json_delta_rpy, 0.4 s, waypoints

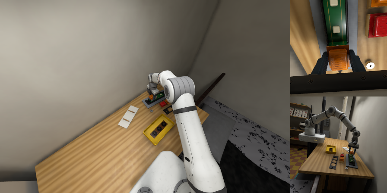R 431 563 945, 0 -1 -100, -21 -98 1, 45. Base. Head 45 50. Camera -22 205 1633, 46 45 -77, 71 -71 0

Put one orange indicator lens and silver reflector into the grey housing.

{"arm": {"position": {"x": -0.2, "y": 0.5, "z": -4.6}, "grip": 0.37}, "base": {"forward": 0.2, "left": 0.0, "turn_left": 0.0}}
